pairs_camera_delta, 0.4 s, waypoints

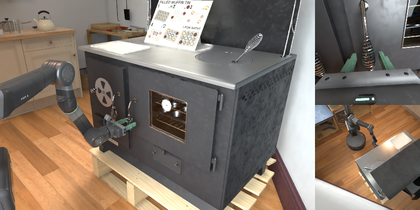R -153 95 1363, 69 -29 66, 72 30 -63, 60. Base. Camera 1294, 0 -91 -40

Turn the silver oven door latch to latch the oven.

position x=-51 y=+9 z=-54 rotation rx=-0.2 ry=-0.1 rz=+0.1 grip=+40 | base forward=+0 left=+0 turn_left=+0.0
